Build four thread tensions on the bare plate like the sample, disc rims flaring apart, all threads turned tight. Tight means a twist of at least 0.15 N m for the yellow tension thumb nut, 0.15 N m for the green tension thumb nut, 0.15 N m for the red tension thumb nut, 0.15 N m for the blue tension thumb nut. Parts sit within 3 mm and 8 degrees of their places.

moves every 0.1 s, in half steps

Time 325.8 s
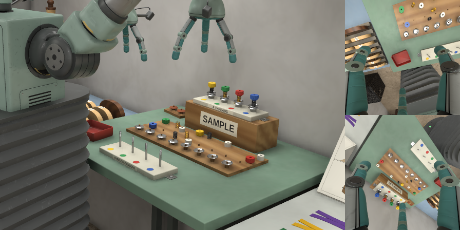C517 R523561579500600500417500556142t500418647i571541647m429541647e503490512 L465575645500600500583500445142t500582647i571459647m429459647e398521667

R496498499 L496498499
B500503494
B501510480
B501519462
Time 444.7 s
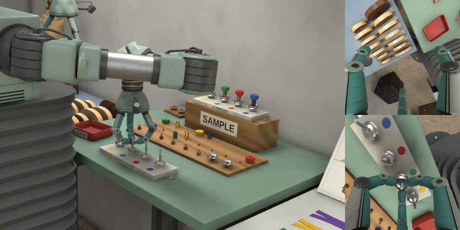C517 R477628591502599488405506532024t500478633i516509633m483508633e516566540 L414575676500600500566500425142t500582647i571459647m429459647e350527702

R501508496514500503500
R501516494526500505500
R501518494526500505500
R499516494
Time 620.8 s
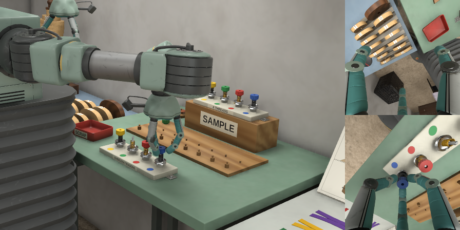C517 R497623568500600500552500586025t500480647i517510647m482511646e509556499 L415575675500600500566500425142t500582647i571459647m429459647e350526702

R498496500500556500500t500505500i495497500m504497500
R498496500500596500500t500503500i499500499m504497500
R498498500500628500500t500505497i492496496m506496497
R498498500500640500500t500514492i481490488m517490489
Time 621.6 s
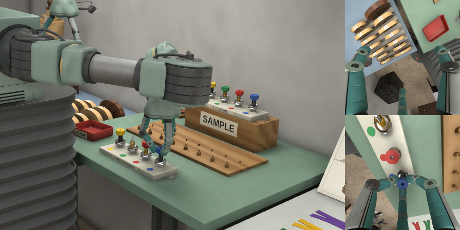C517 R497623568500600500598500478018t500483646i515508646m485509646e509561499 L415575675500600500566500425142t500582647i571459647m429459647e350526702

R498496500500648500500
R498496500500648500500e501508504
R498496500500648500500
R498496500500646500500
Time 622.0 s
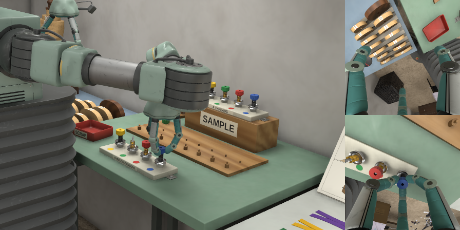C517 R497623568500600500549500413018t500484646i515508646m485509646e509563499 L415575675500600500566500425142t500582647i571459647m429459647e350526702

R498496500500646500500
R498496500500648500500
R498496500500648500500
R498496500500648500500
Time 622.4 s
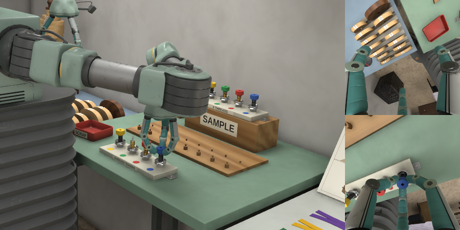C517 R497623568500600500469500405018t500484646i515508646m485509646e508566499 L415575675500600500566500425142t500582647i571459647m429459647e350526702

R498496500500646500500
R498496500500648500500
R498496500500648500500
R498496500498648500500
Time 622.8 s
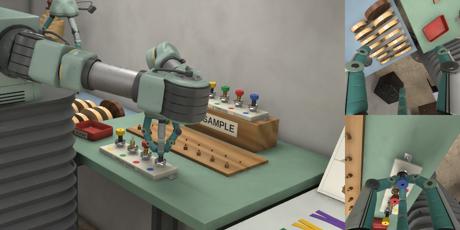C517 R497623568500600500409500458018t500484646i515508646m485509646e508569499 L415575675500600500566500425142t500582647i571459647m429459647e350526702

R498496500498646500500
R498496500500646500500
R498496500500648500500
R498496500500648500500
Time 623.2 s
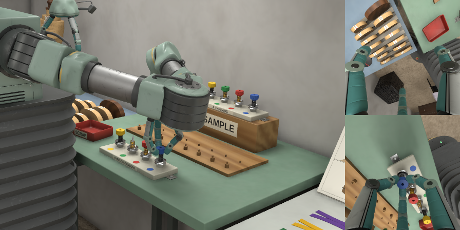C517 R497623568500600500408500539018t500484646i515508646m485509646e508573499 L415575675500600500566500425142t500582647i571459647m429459647e350526702

R498496500500648500500
R498496500500646500500
R498496500500646500500
R498496500500646500500
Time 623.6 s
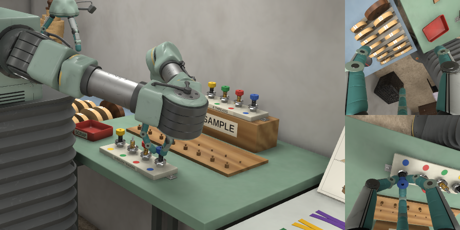C517 R497623568500600500466500594018t500484646i515508646m485509646e507578500 L415575675500600500566500425142t500582647i571459647m429459647e350526702

R498496500500648500500
R498496500498640500500
R498496500498602500500
R498496500500558500500
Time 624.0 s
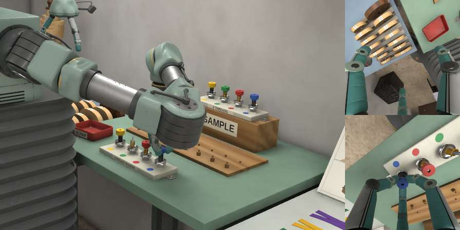C517 R497623568499600500541500591018t500484646i515508646m485509646e506582501 L415575675500600500566500425142t500582647i571459647m429459647e350526702

hold
hold
hold
hold
R498496500500496500500t500511495i485491492m514491492
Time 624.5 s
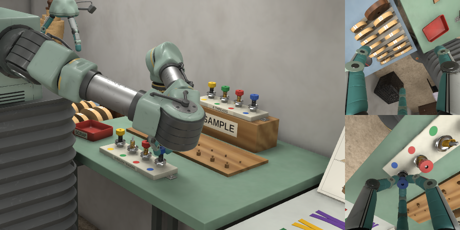C517 R497623568499600500550500587018t500484646i515508646m485509646e506583501 L415575675500600500566500425142t500582647i571459647m429459647e350526702

R498496500500484500500t500501500i499500500m501500500
R498496500500446498500t500499500i501501500m499501500
R498496500500404498500t500498500i502501500m498501500
R498498500500372498500t500497499i503501499m498502499
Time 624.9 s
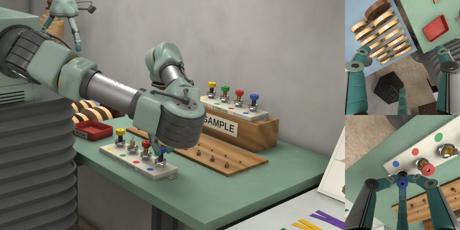C517 R497623568500600500528500596023t500481647i517510647m484510646e506581501 L415575675500600500566500425142t500582647i571459647m429459647e350526702

R498498500498358500500t500495499i506502499m496503500
R498498500498354500500t500494500i505503500
R498498498500354500500t500496500i503502500m497501500
R498496498500354500500m498500500
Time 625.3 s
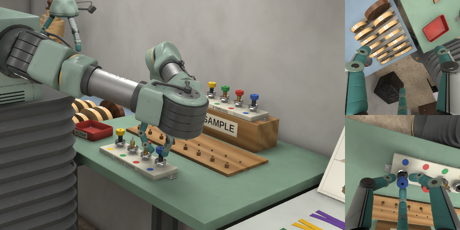C517 R497623568500600500450500586033t500475646i522512647m480512646e507576500 L415575675500600500566500425142t500582647i571459647m429459647e350526702

R496496497500352500500
R496498499500352500500t500500501m499500501
R498498500500352500500
R498498500500352500500
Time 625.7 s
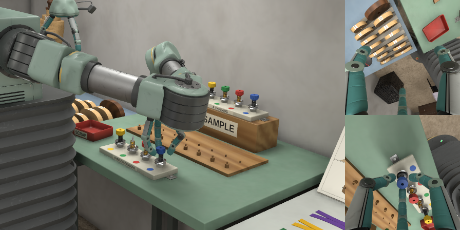C517 R497623568500600500402500521034t500475647i522512646m478512647e508572499 L415575675500600500566500425142t500582647i571459647m429459647e350526702

R498496500500352500500
R498496500500352500500
R498496500500352500500
R498498500500352500500
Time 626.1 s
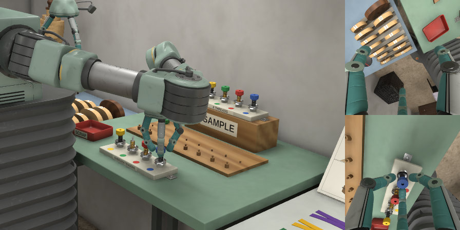C517 R497623568500600500419500442034t500475647i522512646m478512647e508568499 L415575675500600500566500425142t500582647i571459647m429459647e350526702

R498498500500352500500
R498498500500352500500
R498496500500352500500
R498496498500352500500
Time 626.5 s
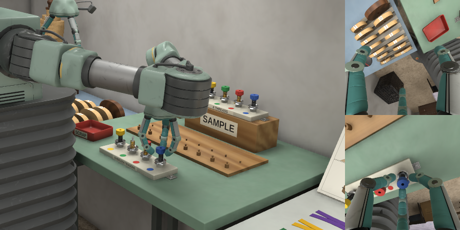C517 R497623568500600500488500401034t500475647i522512646m478512647e508566499 L415575675500600500566500425142t500582647i571459647m429459647e350526702

R498498498500352500500
R498498498500352500500
R498498500500354500500
R498498500500354500500
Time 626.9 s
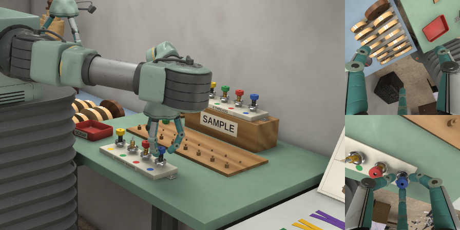C517 R497623568500600500566500425034t500475647i522512646m478512647e509563499 L415575675500600500566500425142t500582647i571459647m429459647e350526702

R498498500500352500500
R498496500500352500500
R498496500500352500500
R498498500500352500500
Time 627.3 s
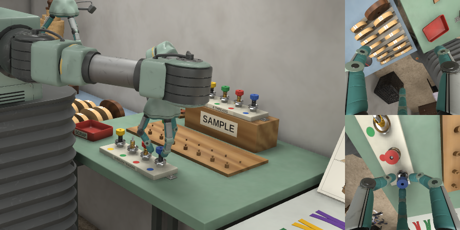C517 R497623568500600500600500497034t500475647i522512646m478512647e509560499 L415575675500600500566500425142t500582647i571459647m429459647e350526702

R498498500500352500500
R498498498500352500500e501478504 Le502500500
R498496500500360500500
R498496500500398500500
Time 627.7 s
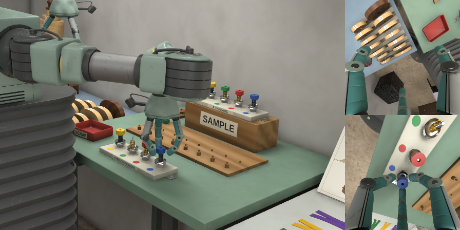C517 R497623568500600500570500572034t500475647i522512646m478512647e509557499 L415575675500600500566500425142t500582647i571459647m429459647e350526702

R498496500500442500500
hold
hold
hold
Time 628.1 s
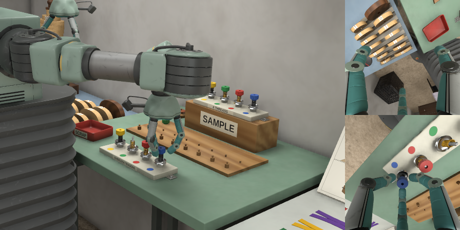C517 R497623568500600500549500587034t500475647i522512646m478512647e509556499 L415575675500600500566500425142t500582647i571459647m429459647e350526702

hold
R498498500500504500500t500506500i496498500m505497500
R498498500500508500500
R498498500500510500500t500506499i496498500m505497499
R498498500500520500500t500506499i496498500m505497499
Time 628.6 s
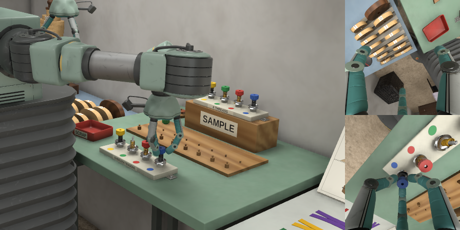C517 R497623568500600500552500585025t500480647i518510646m483510647e509556499 L415575675500600500566500425142t500582647i571459647m429459647e350526702

R498498500500556500500t500505500i496498500m505497500
R498498500500596500500t500499500i496498500m501500500
R498498500500628500500t500502499i499499499m502499499
R498498500500642500500t500511495i488494494m512493493
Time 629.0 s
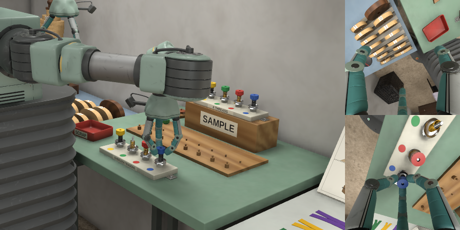C517 R497623568500600500583500556022t500481647i517509647m484510647e509558499 L415575675500600500566500425142t500582647i571459647m429459647e350526702

R498498500500646500500t500519490i479489487m521487486
R498498500500648500500t500524486i472486480m528482479
R500496500500648500500t500523487i472487481m527482480
R500496498500648500500
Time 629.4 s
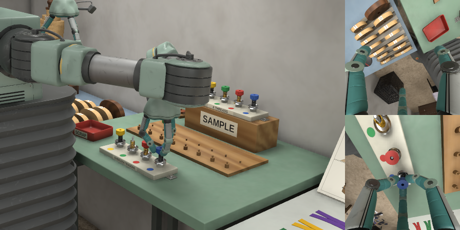C517 R497623568499600500597501477017t500484646i515506645m486509646e509561499 L415575675500600500566500425142t500582647i571459647m429459647e350526702

R498496498500648498500i472489482
R498496498500648498500
R498496498500650500500
R498496498500650500500e501510506
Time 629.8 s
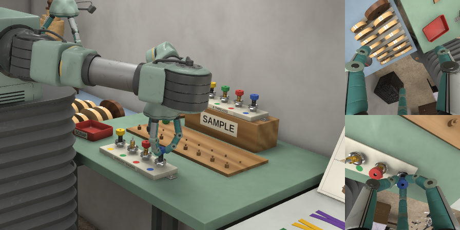C517 R497623568500600500548500412017t500484646i515506645m486509646e508564499 L415575676500600500566500425142t500582647i571459647m429459647e350526702

R498496498500650500500m526481480
R498496498500648500500
R498496498500648500500
R498496498500648500500
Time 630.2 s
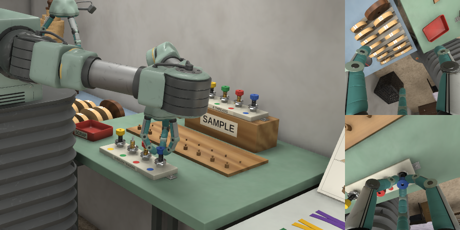C517 R497623568500600500467500406017t500484646i515506645m486509646e508566498 L415575675500600500566500425142t500582647i571459647m429459647e350527702

R498496500500648500500i472490482m526481480
R496496499500648500500
R496496499500648500500
R496496499500648500500
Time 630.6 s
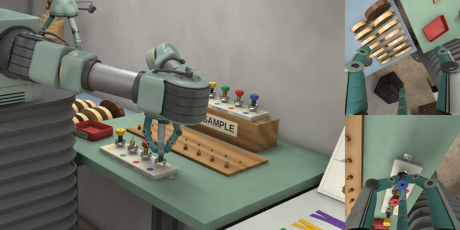C517 R497623568500600500408500461017t500484646i515507645m485509646e508569498 L415575675500600500566500425142t500582647i571459647m429459647e350527702

R498496500500648500500
R498496500500648500500
R498496500500648500500
R498496502500648500500
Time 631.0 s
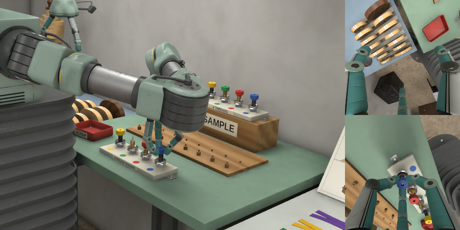C517 R497623568500600500409500542017t500484646i515507645m485509646e508573499 L415575675500600500566500425142t500582647i571459647m429459647e350527702

R498496502500648500500i472490482m526480480
R498496502500648500500
R498496500500648500500
R500496500500642500500
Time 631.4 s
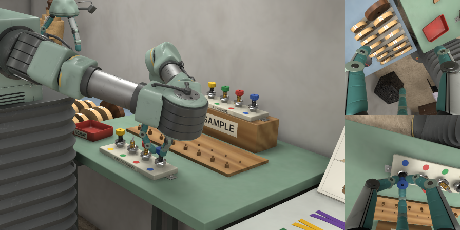C517 R497623568500600500469500595017t500484646i514508645m485508646e507578500 L415575675500600500566500425142t500582647i571459647m429459647e350527702

R500496500500602500500
R500496500500558500500
hold
hold
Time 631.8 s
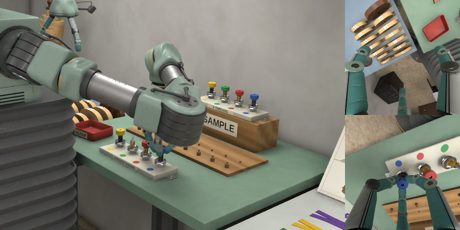C517 R497624568500600500514500599017t500484646i514508645m485508646e507581500 L414575675500600500566500425142t500582647i571459647m429459647e350527702

hold
hold
R500496500500496500500t500512495i485495493m514489492
R500496500500484500500t500501500i499500500m501500500
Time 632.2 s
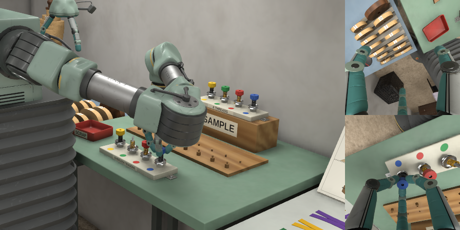C517 R497623568500600500514500599018t500483646i515508646m485509646e507581501 L414575675500600500566500425142t500582647i571459647m429459647e350527702

R500496500500448500500t500499500i501501500m499501500
R500496500500408500500t500498499i502501499m498501499
R500498500500378500500t500497499i503501499m497501499
R498498500500364500500t500495500i504503500m495503500
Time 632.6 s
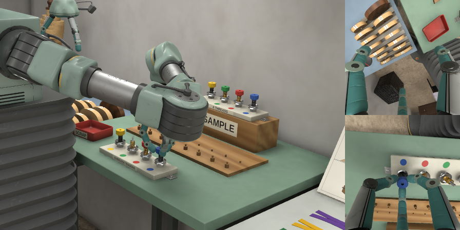C517 R497623568500600500465500594025t500480646i518510645m482510646e507578500 L415575675500600500566500425142t500582647i571459647m429459647e350527702

R498498500500360500500t500495500i505503500
R496498497500360500500i503502501
R496498497500360500500m499501500
R496498497500360500500
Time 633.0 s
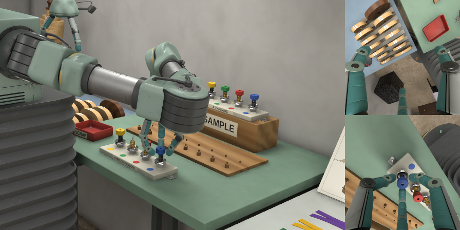C517 R497623568500600500409500541034t500475646i522512646m478512646e508574499 L415575675500600500566500425142t500582647i571459647m429459647e350527702

R498496500500358500500
R498496500500358500500
R498496500500360500500t500500501
R498498500500360500500
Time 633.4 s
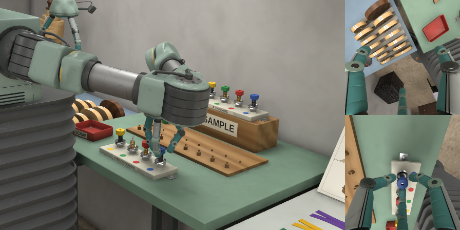C517 R497623568500600500407500464034t500475647i522512647m478512646e508570499 L415575675500600500566500425142t500582647i571459647m429459647e350527702

R498498500500360500500
R498498500500358500500
R498498500500360500500
R498498500500360500500
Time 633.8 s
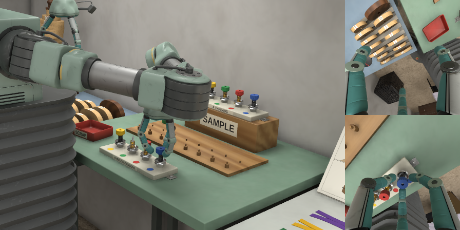C517 R497623568500600500460500408034t500475647i522512647m478512646e508567499 L415575675500600500566500425142t500582647i571459647m429459647e350527702

R498498500500360500500
R498496500500358500500
R498496498500358500500
R498498498500360500500
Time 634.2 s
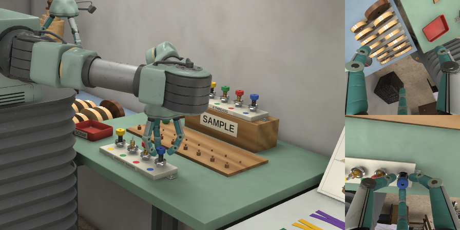C517 R497623568500600500538500407034t500475647i522512647m478512646e509565499 L415575675500600500566500425142t500582647i571459647m429459647e350527702

R498498498500360500500e501478504
R498498500500366500500
R498496500500402500500
R498498500
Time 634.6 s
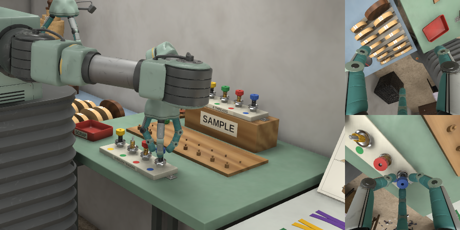C517 R497623568500600500585500448034t500475647i522512647m478512646e509561499 L415575675500600500566500425142t500582647i571459647m429459647e350526702

hold
hold
hold
hold
R498498500500502500500t500506500i496498500m504498500
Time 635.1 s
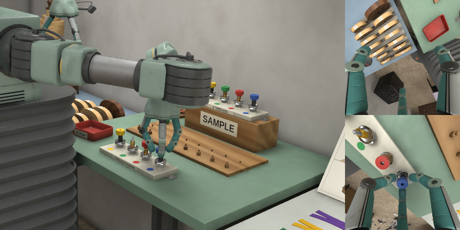C517 R497623568500600500590500455033t500476647i521512647m478512646e509561499 L415575675500600500566500425142t500582647i571459647m429459647e350526702

R498498500500506500500
R498498500500510500500t500506500i496498500m504498500
R498496500500518500500t500506500i496498500m504498500
R498496500500550500500t500504500i496498500m504498500
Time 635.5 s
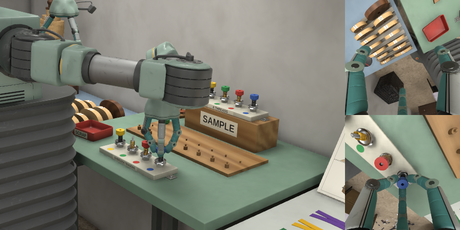C517 R497623568500600500586500449022t500482648i517510647m483510647e509561499 L415575675500600500566500425142t500582647i571459647m429459647e350526702

R498496500500584500500t500500499i496497500m504498500
R500498500500610500500t500506497i495497498m505497498
R500498498500620500500t500516493i484491491m515490491
R498498500500624500500t500524488i474487483m524485483
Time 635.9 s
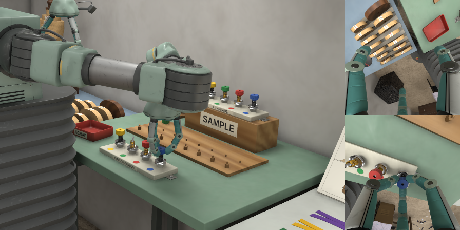C517 R497623568500600500551500414019t500483647i515508647m485509647e509563499 L415575675500600500566500425142t500582647i571459647m429459647e350526702

R498498498500626498500t500526486i472485480m527483480
R498498498500626500500
R498496498500626500500t500524486i473484480
R498496498500626500500
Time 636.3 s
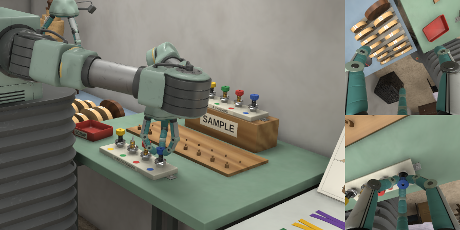C517 R497624568500600500483500401017t500485647i515509646m485509646e508566499 L415575676500600500566500425142t500582647i571459647m429459647e350526702

R498496498498622500500
R498496498498606500500
R498496498500588500500
R496496497500572500500
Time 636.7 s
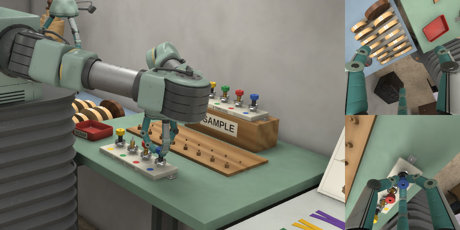C517 R497624568500600500429500430017t500485647i516508646m486510646e508569499 L415575676500600500566500425142t500582647i571459647m429459647e350526702

R496496497500566500500
R496496497500562500500
R496496497500562500500i470488479m523481481e501500504
R496496497500562500500m522479482
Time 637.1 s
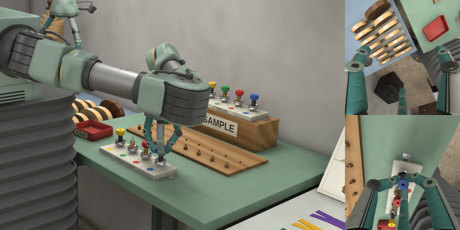C517 R498624568500600500407500464017t500485646i516503645m489513645e508570499 L415575675500600500566500425142t500582647i571459647m429459647e350526702

R496496497500562500500i469492481m521477482
R496496499500562500500
R496496499500562500500i469495482m520474482
R496496499500562502500
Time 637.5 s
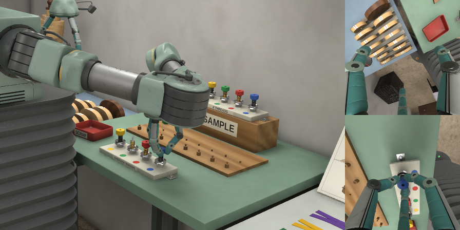C517 R498624568500600501400500498017t500485646i516502645m489513645e508570499 L415575675500600500566500425142t500582647i571459647m429459647e350526702

R496496499500558502500i468497482m519473481
R496496499498542500500
R496496501498524500500t501523487i468498482m518471481
hold
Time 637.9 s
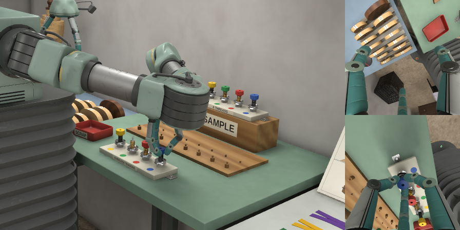C517 R497624568500600500402500520016t500485646i516502645m488513645e508572499 L415575675500600500566500425142t500582647i571459647m429459647e350526702

Rt501523486i468500481m518470480
hold
Rt501523487i467501482m517469480
R496494501t501512494i482500492m513487491
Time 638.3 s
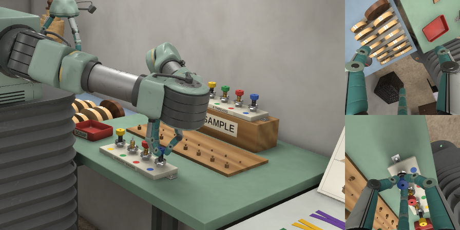C517 R497624568500600500402500521016t500485646i515503645m487512646e508572499 L415575675500600500566500425142t500582647i571459647m429459647e350526702

Rt500501500i500499500m501500500
R496492501t500499500i501500500m499501500
R496490501t500498500i502501500m498501500
R498480500t500497499i502503499m497501499
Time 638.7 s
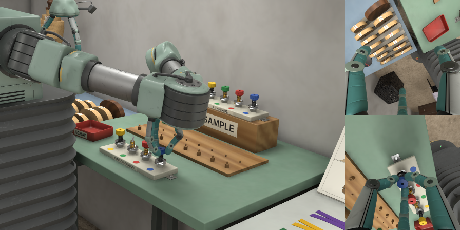C517 R497623568500600500402500521023t500481647i519503646m487514646e508572499 L415575675500600500566500425142t500582647i571459647m429459647e350526702

R498464500t500493499i504506500m493502500
R498456520500478500500t500493499i504508500m494499501
R500460555500438500500t500496500i502506501m495498501
R502472588500400500500m497498501
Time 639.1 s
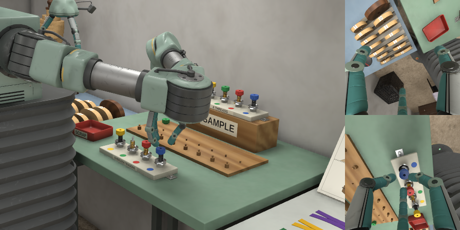C517 R497617573500600500400500502033t500475646i522511646m480514646e510569503 L414575675500600500566500425142t500582647i571459647m429459647e350526702

R504482611500378500500
R503490616500370500500i500501500
R503494618500368500500
R501496618502368500500
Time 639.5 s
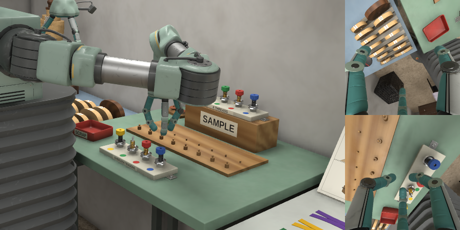C517 R498616592500600499424499436034t500475647i522512646m479513647e515566522 L415575676500600500566500425142t500582647i571459647m429459647e350526702

R503498618502368500500
R503500618502368500500
R503500618502366498500
R503502618502366498500
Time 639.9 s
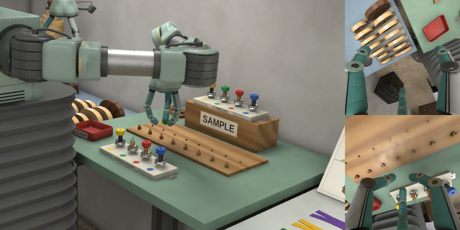C517 R499616611500600499488499401034t500475647i522512646m479513647e516561541 L415575676500600500566500425142t500582647i571459647m429459647e350526702

R503502618502368498500
R503504618502368500500
R503504616502368500500
R503506616502368500500
